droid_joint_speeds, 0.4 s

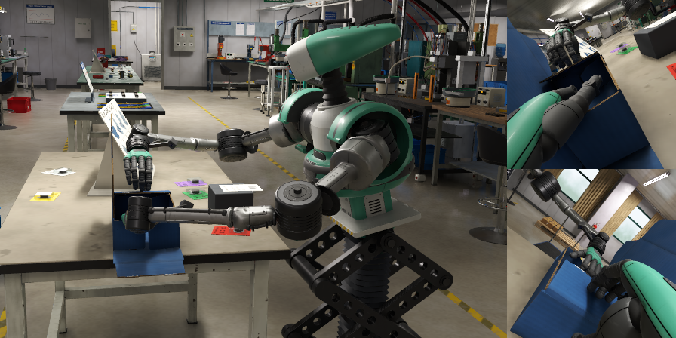R joints 69 46 -48 80 126 -71 -70, 570 -122 89, 2 51 -86, 3 86 51, 56, tips 15 11 124, 21 83 126, 4 81 125, -12 83 121, -27 86 109. L joints 76 36 -64 64 131 -74 -73, 572 85 12, -18 -45 -87, -7 89 -45, 0, tips 66 -96 79, 23 -80 105, 5 -84 111, -13 -79 106, -32 -68 91. Torso joints 156. Base. Camera 705 1524 494, -25 -95 -20, -97 25 3

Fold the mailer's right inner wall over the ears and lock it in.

[-0.21, 0.20, -0.02, 0.52, -0.44, 0.65, -0.02, 0.40, 0.000, 0.000, 0.000, 0.000, 0.000, 0.000, 0.000, 0.002, -0.001, 0.000, 0.000, 0.000, 0.000, 0.000, 0.000, 0.00, 0.00, 0.00, -0.01, 0.00, 0.00, 0.00, 1.00, 0.000, 0.000, 0.000, 0.000, 0.000, 0.000, 0.000, 0.000, 0.000, 0.000, 0.000, 0.000, 0.000, 0.000, 0.000, 0.000, 0.000, 0.000, 0.000]
